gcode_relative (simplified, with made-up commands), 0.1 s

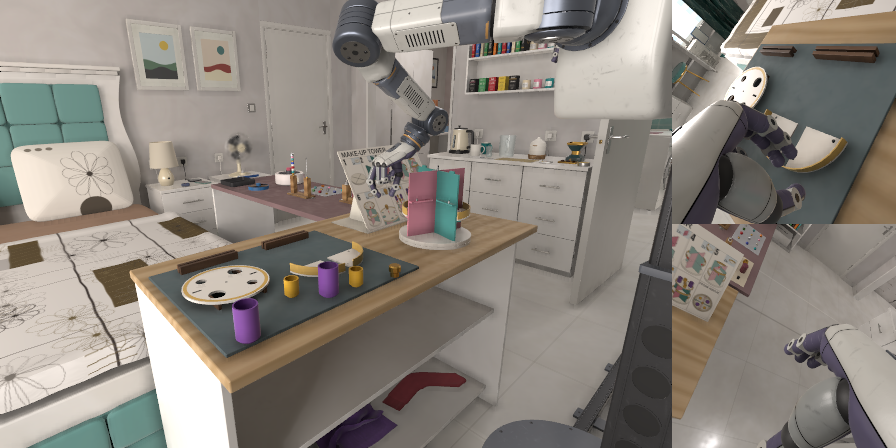R 370 -390 542, 0 0 -100, 100 0 0, 96, tips 15 -12 123, 21 106 124, 4 106 125, -13 107 122, -28 104 102. L 477 247 185, 1 5 -100, -38 -92 -5, 24, tips 15 -27 124, 24 -66 125, 6 -66 125, -10 -40 66, -22 -39 59. Base. Camera -324 876 403, 82 -49 -29, -51 -86 -3

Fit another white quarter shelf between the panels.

T2 G91 G1 X3.5 Y16.1 Z-19.6 A-0.5 B0.2 C0.0 S23.6
